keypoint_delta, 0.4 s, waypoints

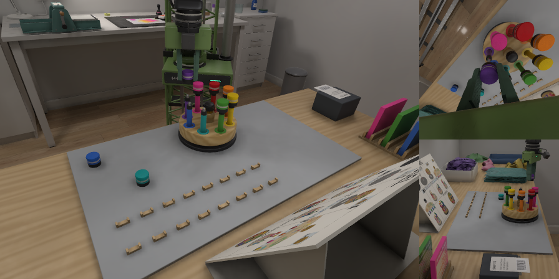R -45 261 658, 0 100 0, 100 0 6, 30. Base. Camera 442, 3 57 82, 100 -6 0

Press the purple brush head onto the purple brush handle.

R500517501529500502471500498 B500500500
